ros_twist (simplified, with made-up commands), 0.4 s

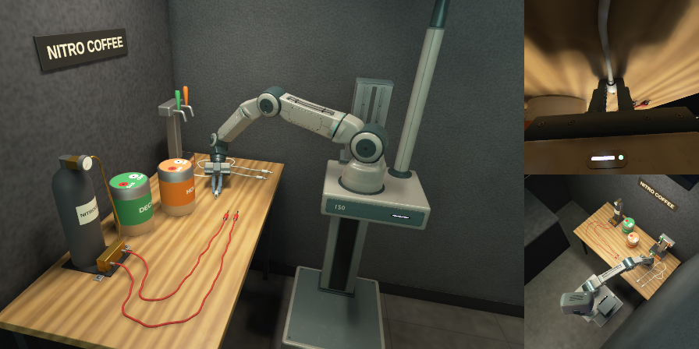R 9 -576 16, 62 16 -77, -26 97 -1, 14. Base. Camera 1192 -129 738, -87 -19 -45, -23 97 4

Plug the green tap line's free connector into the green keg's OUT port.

twist: {linear: {x: 0.147, y: 0.075, z: 0.081}, angular: {x: 0.00, y: 0.00, z: 0.00}}
gripper: {position: 0.000}
cmd_vel: {linear: {x: 0.000, y: 0.000}, angular: {z: 0.000}}
